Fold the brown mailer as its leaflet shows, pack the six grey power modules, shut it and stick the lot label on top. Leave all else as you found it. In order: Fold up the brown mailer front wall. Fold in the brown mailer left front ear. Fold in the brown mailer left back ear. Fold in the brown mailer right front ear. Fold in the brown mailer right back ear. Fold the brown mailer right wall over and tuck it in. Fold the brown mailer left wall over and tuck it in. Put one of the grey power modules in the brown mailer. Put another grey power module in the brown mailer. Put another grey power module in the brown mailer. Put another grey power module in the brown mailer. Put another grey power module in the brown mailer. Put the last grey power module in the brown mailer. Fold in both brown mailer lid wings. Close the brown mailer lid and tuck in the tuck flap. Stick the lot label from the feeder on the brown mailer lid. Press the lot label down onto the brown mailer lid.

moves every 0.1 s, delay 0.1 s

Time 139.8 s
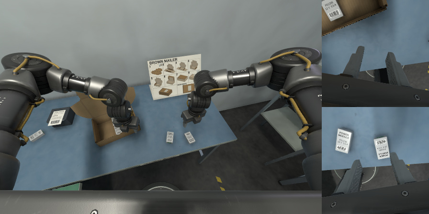C552 R539649336499600505592499538052e593553326 L460650326502600507599499486040e403557325 E500552

R520500490 L525506501502500500530
R540500480 L551513503504500500500
R554500475500500500500 L569516503506500500500e571513514
R555500475 L571516503506500500500e576504509
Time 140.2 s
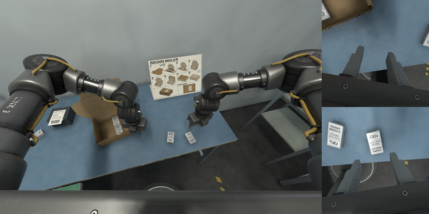C552 R552649329500600505592499538052e607553321 L476654326502599511599499486056e421561329 E500552

R553500475500500499500 L568516503506500499500e574504503
R549499475 L565516503506500499500
R548499475 L563516503506500499500
R546499476499500499500 L561515503506501499500
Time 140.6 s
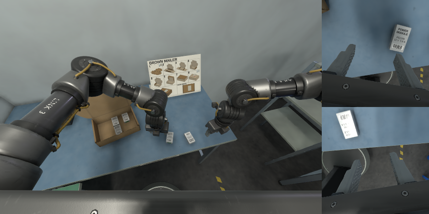C552 R572649319500600505592498538052e626553308 L503661328503598519599500486070e450564328 E500552

R532500484 L541509501
L518504500
hold
hold
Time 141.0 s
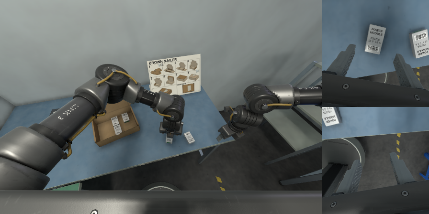C552 R580649316500600504592498538052e631553302 L512663328503597522599501486070e457567326 E500552

hold
hold
R503500499
R503500500 L502500499
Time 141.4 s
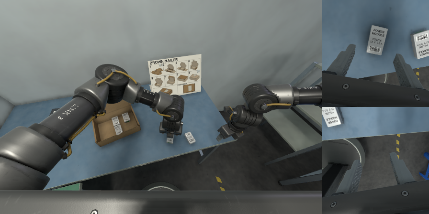C552 R580649316501600504592498538052e633553302 L513663328504597522599500485070e459567326 E500552

R501500500 L500500500
hold
hold
hold
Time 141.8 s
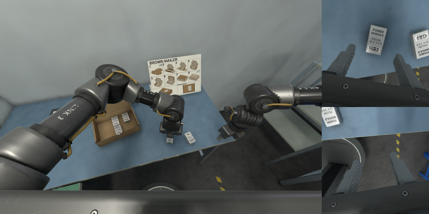C552 R581649316501600504592498538052e633553301 L513663328504597522599500485070e459567326 E500552

hold
L502519497
L502538495
L502547495
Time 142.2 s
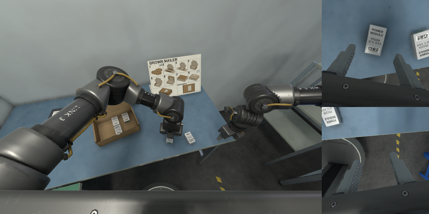C552 R581649316501600504592498538052e633553301 L514671327503597522599500485070e460573324 E500552

L502540499
L502533503
L501527504e499526491
L500516503
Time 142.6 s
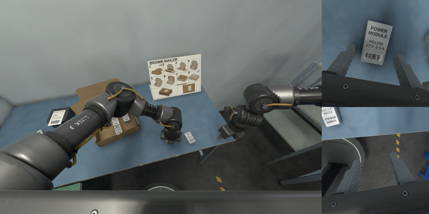C552 R580649316501600504592498538052e633553301 L514685328503597522599500485070e461583320 E500552

hold
hold
L500500500
hold
L500500500500500500460
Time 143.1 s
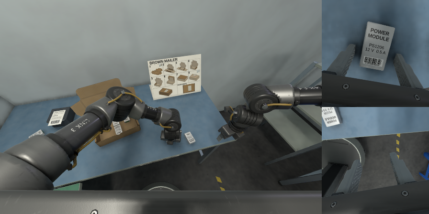C552 R581649316501600504592498538052e633553301 L514687328503597522599500485070e461586320 E500552

L500499500500500500460
L500499500500500500460
L500500500500500500460
L500500500500500500460
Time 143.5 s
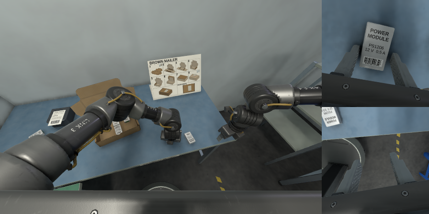C552 R581649316501600504592498538052e633553301 L514686328503597522599500485043e461585320 E500552

L500500500500500500490
L500500500500500500490
L500500500500500500490
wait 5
L499500500
L498501500
hold
hold
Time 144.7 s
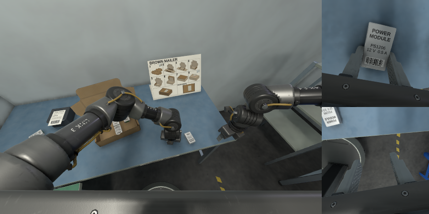C552 R581649316501600504592498538052e633553301 L514686328503597522599500485041e460585320 E500552

hold
R478509508503500502519e484505515 L498479496
R456518516506500503500 L497457491
R443523521508500504500 L494444490500499500500
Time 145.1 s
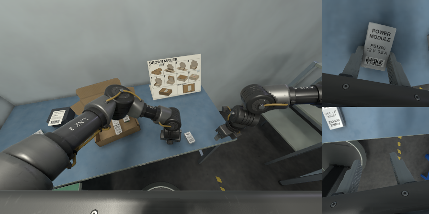C552 R572652319499600508592498538060e626555307 L513678327504597523599500485041e458580323 E500552

R441523521508500505500 L487446492498498500500e489462513
R442524520509500505500 L469458501496494500500e475459515
R447522518508501505500 L451473512494491501500e456466515
R465514511505501503500 L438487520492489500500e441481511
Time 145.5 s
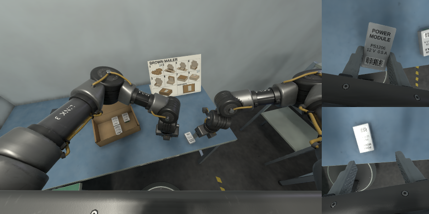C552 R550662327492598519593500538071e609566318 L502662327502598519600499492041e449566328 E500552

R485505506 L434494525491488500500e434490506
L432497526491488500500e433492501
L434497525492488500500e435493496
L435496524493488500500e441492493
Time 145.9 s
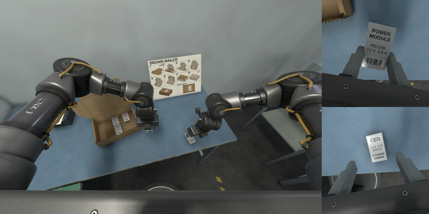C552 R547664328492598520593500537071e607567318 L480660335500600508600499507041e429563329 E500552

L438497523493488500500e449492491
L459498516495492500500
R499499500 L484499506
hold
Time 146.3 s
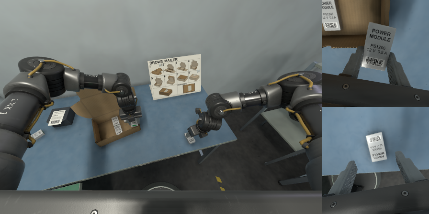C552 R547663328492598520593500537071e608567318 L460659343501600500598499520041e410561326 E500552

hold
hold
L499500500
hold
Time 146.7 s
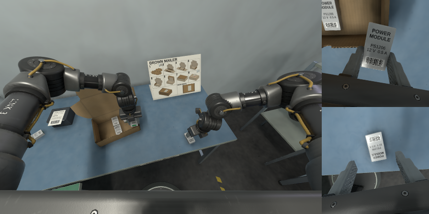C552 R546663328492598520593500537071e607567319 L459659343500600500598500520041e409561327 E500552

R498499501
R498499501
hold
R499500499
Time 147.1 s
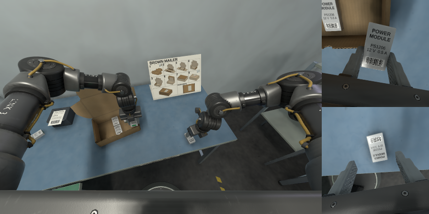C552 R546663328492598520593500537071e606567319 L459659343500600500598500520041e409561326 E500552

hold
L500500500
R500501500
R502516498
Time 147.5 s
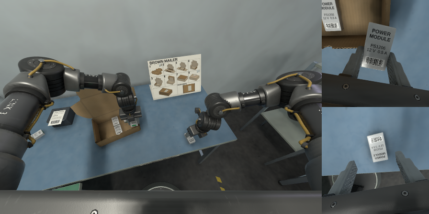C552 R546663328492598520593500537071e606567319 L459659343500600500598500520041e409561326 E500552

R504535495500499500500
R505544494
R503541497
R501535501
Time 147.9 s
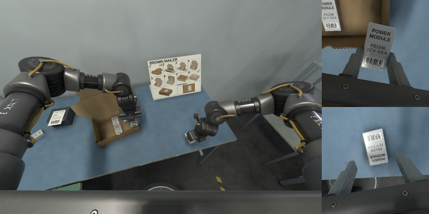C552 R547678327492598520593500538071e607579316 L459659343500600500598500520041e409561326 E500552

R499529504e495518496
R498518504e495511498
R499508502e498503500
R500501500
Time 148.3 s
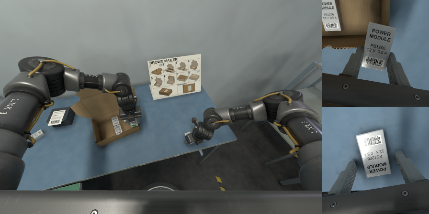C552 R547686328492598520593500538071e605584314 L459659343500600500598500520041e409561326 E500552

hold
hold
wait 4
R501500499500500500493
hold
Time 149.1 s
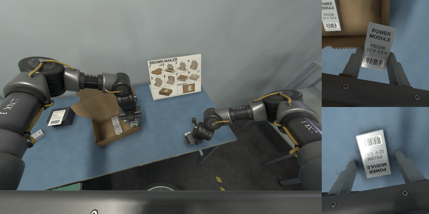C552 R547686328491598520593500538071e605583315 L459659343500600500598500520041e409561326 E500552

R500500500500500500493
R500500500500500500493
hold
R500500500500500500493
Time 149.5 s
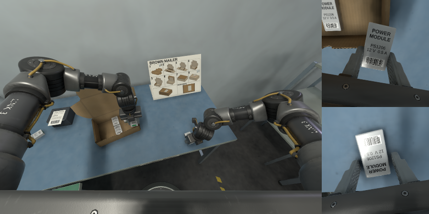C552 R547686328491598520593500538057e605583315 L459659343500600500598500520041e409561326 E500552

hold
R500499500500500500493
hold
R500500500501500500493
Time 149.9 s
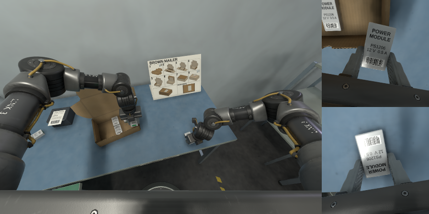C552 R547686328491598520593500538043e605583315 L459659343500600500598500520041e409561326 E500552

hold
R500500499500500500493
R500500499500500500504
R500500500500500500500
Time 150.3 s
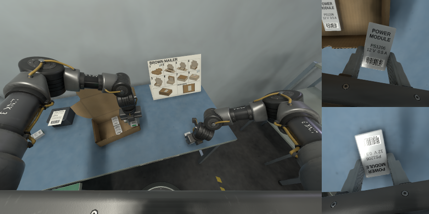C552 R547686328491597521593500538042e606583314 L459659343500600500598500520041e409561326 E500552

hold
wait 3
R501484496 L481480504502500499500
R503467493 L465464507505500499500
R503457491 L469468506
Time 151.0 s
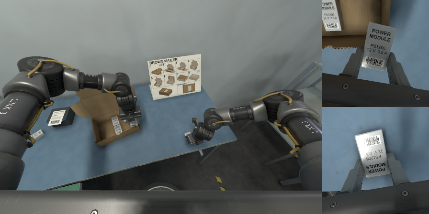C552 R547682326491597521593500538042e607580314 L454655344500600502598499520041e400555324 E500552

R502457490 L486488500
R504457491
R505461493 L502500501
R504475495
